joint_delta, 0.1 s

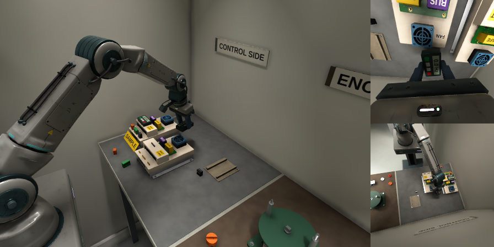R joints -20 48 4 77 -6 43 11, 676 250 121, 21 6 -98, -27 96 0, 43. Torso joints 590. Camera 246 -512 670, 42 74 -53, 86 -50 -2

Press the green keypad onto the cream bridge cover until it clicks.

R463469460541510493602490
